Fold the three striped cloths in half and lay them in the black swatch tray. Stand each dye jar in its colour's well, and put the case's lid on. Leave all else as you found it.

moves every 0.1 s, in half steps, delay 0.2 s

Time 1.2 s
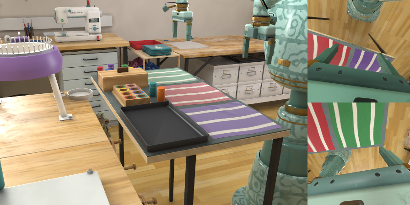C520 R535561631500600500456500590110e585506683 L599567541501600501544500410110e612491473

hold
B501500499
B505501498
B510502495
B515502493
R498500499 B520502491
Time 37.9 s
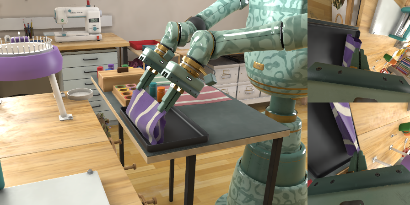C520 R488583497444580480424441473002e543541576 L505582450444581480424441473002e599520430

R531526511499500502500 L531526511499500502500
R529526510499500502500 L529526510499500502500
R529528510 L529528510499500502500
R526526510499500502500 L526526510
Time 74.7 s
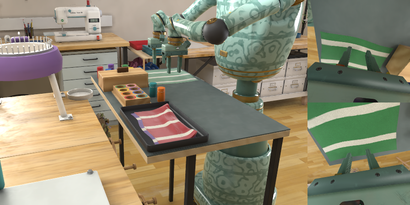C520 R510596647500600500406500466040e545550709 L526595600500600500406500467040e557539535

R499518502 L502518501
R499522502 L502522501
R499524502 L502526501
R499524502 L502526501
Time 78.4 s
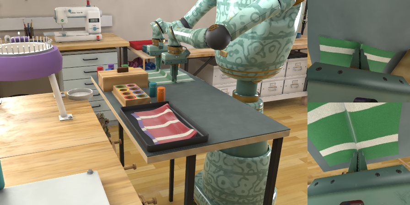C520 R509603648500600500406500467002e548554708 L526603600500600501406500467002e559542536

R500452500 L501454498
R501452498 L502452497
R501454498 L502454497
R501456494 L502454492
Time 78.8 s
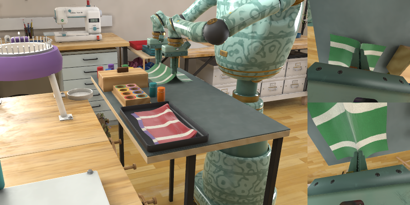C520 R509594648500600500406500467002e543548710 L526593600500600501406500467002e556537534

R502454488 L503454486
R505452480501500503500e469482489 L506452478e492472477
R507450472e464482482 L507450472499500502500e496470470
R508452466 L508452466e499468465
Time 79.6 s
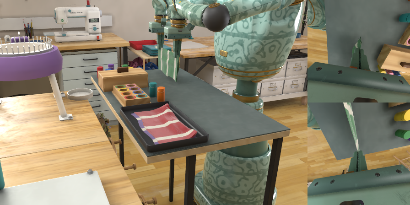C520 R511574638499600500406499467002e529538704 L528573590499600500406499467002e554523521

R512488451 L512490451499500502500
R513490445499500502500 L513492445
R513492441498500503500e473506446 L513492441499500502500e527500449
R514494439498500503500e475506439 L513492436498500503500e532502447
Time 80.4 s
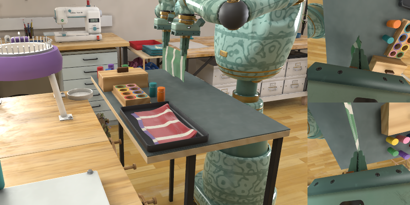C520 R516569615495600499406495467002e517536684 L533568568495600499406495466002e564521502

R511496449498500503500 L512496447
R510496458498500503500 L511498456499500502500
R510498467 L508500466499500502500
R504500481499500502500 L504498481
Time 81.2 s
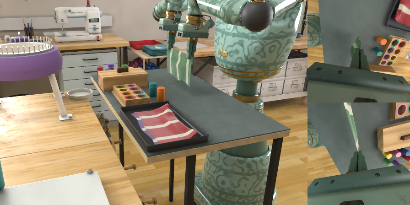C520 R519568598492600497406491467002e513534667 L536567550492600497406492466002e576520489

hold
B500505500
B500514500
B500524500
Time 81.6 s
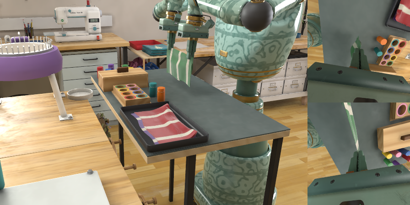C520 R519568598492600497406491467002e513534666 L537567550492600497406492466002e576520488

B500532500
B500540500
B500546500
B500550500
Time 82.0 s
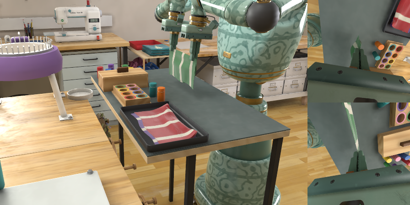C520 R523568587492600497406491467002e517534654 L540567539492600497406492466002e581520475

B500552500
B500553500
B500552500
B500550500
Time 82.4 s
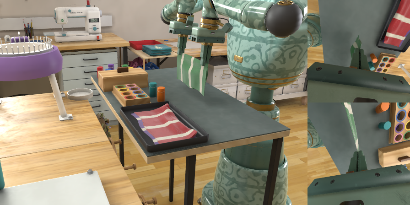C520 R531568566492600497406491467002e525534633 L548567518492600497406492466002e589520454

B500544500
B500538500
B500529500
B500520500
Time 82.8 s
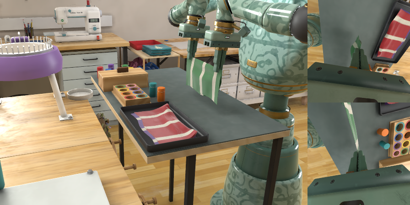C520 R538568546492600497406491467002e532534614 L555567498492600498406492466002e595520436

B500511500
hold
hold
hold
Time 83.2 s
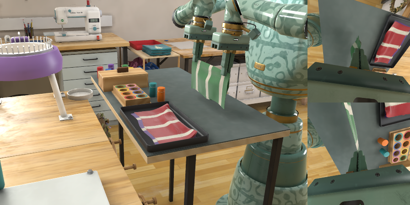C520 R540568539492600497406491467002e534534608 L557567491492600498406492466002e597520430

hold
hold
hold
hold
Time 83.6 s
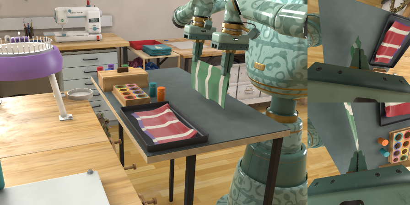C520 R540568539492600497406491467002e534534609 L557567491492600497406492466002e597520430

R490498485498500503500 L488498484498500503500
R478498467498500508500 L478498467496500507500
R467498453497500510500 L468498452497500510500
R460496445496500511500 L460496445496500511500
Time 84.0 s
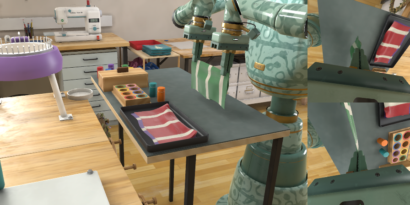C520 R539568537490599496406490467002e533534606 L555567489490599496406490467002e599521429

R455496442495500513500e509518448 L455496442495500513500
R450496439494500515500e516522444 L451496440494500515500
R447496440494500515500e516520447 L447496440494500515500
R443496442495500518500e518518448 L446496441494500515500
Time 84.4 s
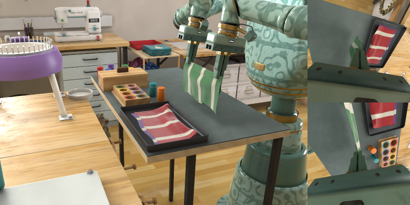C520 R529568525483598494407481467002e535537595 L546567477482598494407481467002e604522426

R443496451495500518500e519518455 L444498449494500515500
R443496458494500515500 L443498458494500515500
R444498466494500515500 L443498467494500515500
R441498471494500515500 L442498472495500513500
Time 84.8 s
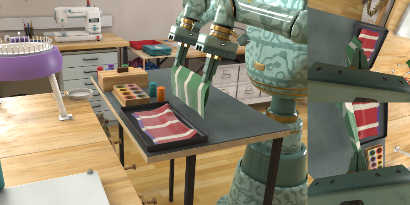C520 R517567513472596490410470468002e539540585 L534566465472595490410470468002e605525426

R438498472494500515500 L440500473495500513500
R436500471494500515500 L438500472496500516500
R436502471494500515500 L438502472496500516500
R438502472496500516500 L438504472494500515500
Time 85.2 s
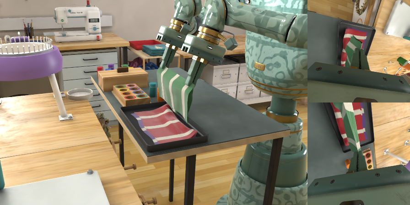C520 R504567506463592487413461469002e540539579 L521566458463592486413461469002e602527429

R440502473496500516500 L439504474494500515500
R443504474495500513500 L445502475497500514500
R448502475494500510500 L450502478496500511500
R456502480496500511500 L457504482496500511500
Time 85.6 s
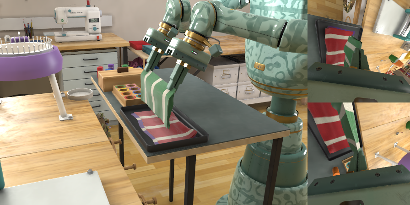C520 R492568501455588484417452470002e540536576 L509567453455588483417452471002e599529432

R465502485497500510500 L464502486497500510500
R473502487496500507500 L474500490498500508500
R485500494 L486498497
hold
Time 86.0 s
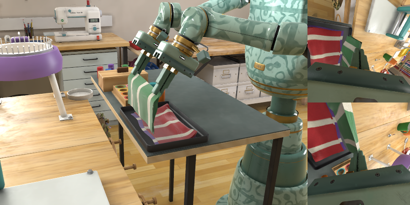C520 R482569496449584482421445472002e540531570 L499569447449584481421445472002e595529435

hold
hold
R500498500
hold
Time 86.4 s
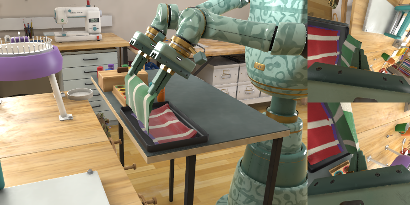C520 R481570495448583481422444472002e540531570 L497568447447583481422444472002e595530436

hold
hold
hold
hold
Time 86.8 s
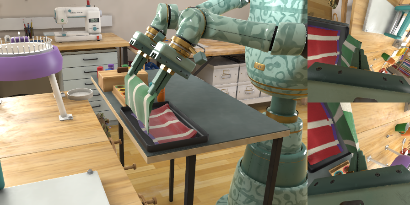C520 R480569495448583481422444472002e540531570 L497569447447583481422444472002e595530436

hold
hold
hold
hold
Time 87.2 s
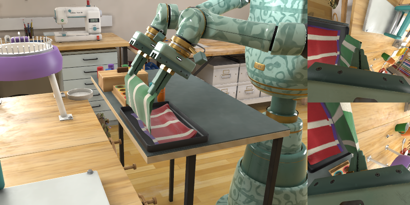C520 R480569495448583481422444472002e540531570 L497569447447583481422444472002e595530436

hold
hold
hold
hold
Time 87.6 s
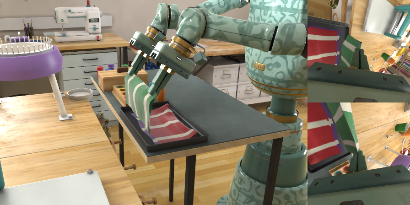C520 R480569495448583481422444472002e540531570 L497569447447583481422444472002e595530436

hold
hold
hold
R502504501 L500506500
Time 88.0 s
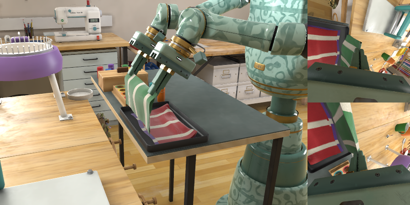C520 R480569495448583481422444472002e540531570 L497569447447583481422444472002e595530436

R502510501 L500512500
R502516501501500503500 L502516501
R503520499 L504518500501500503500
R504522500499500502500 L504520500
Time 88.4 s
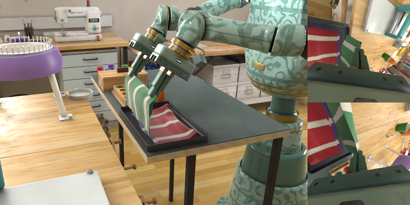C520 R480572495447583481422444472002e540532570 L497571447447583481422444472002e595531436

R504522500 L504522500499500502500
R504522500 L503524502
R506522501499500502500 L505522503499500502500
R511520504 L511520504
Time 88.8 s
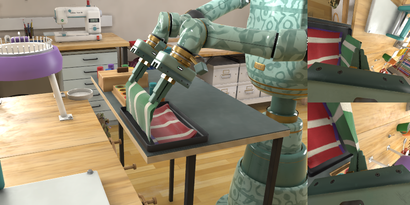C520 R481577495446582481422443472002e541535570 L498576447446582481423443472002e597533436

R518520505498500503500 L518518505498500503500
R523518508 L525518509500500504500
R530520512498500503500 L531518511500500504500
R533518512 L533520510
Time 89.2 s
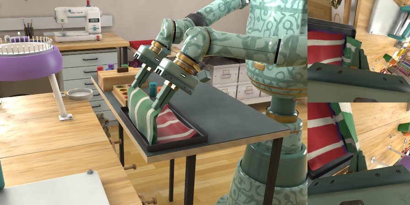C520 R485582496445581480424441473002e542539574 L502581449445581480424441473002e600536435

R532520513501500503500 L533520512499500502500
R531522511499500502500 L528520511498500503500
R528524511499500502500 L528524511
R528524511499500502500 L529524510
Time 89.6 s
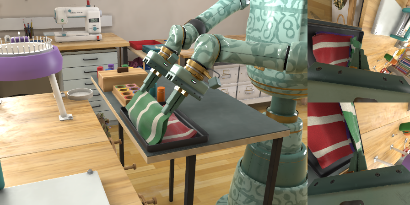C520 R491586499443580480425440473002e544545578 L508585451443580480425439473002e606539433

R527524509 L527524509499500502500
R526524508 L525524509
R523522508 L523522508
R520520509499500502500 L523520508
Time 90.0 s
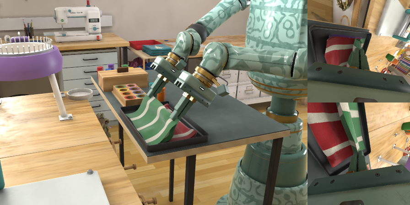C520 R497592501443579479425439473002e546550582 L514591453442579479426438473002e610542432

R521520507 L520518509
R521518507e504508509 L521520507
R519518506 L519518506
R517516507 L518516505
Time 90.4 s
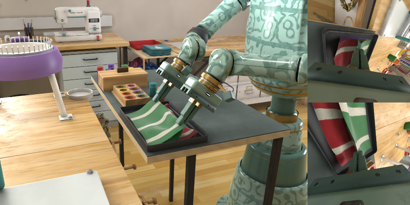C520 R501596502442579479426438474002e548552584 L518595454442579479426438473002e613544431

R515514506 L516514504
R511510504 L511510504
R510508503 L507508504
L505504503
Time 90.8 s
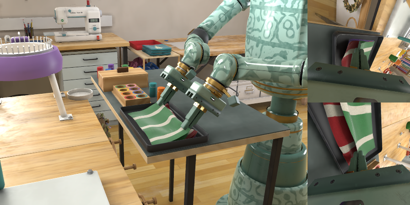C520 R505599504442579479426438474002e549554586 L522598456442579479426438473002e616546431

hold
hold
L500500500
R500498500500500500512 L500500500500500500512
L500498500
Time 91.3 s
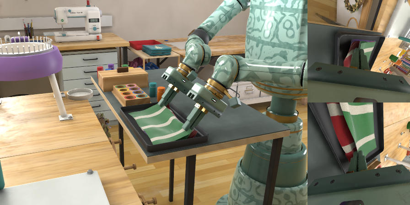C520 R505600504442579479426438474002e549555586 L523599456442579479426439473002e616546431

R502498501500500500516 L500496500500500500506
R502496501 L502494501
R503494502 L503494502
R508488502 L508490502
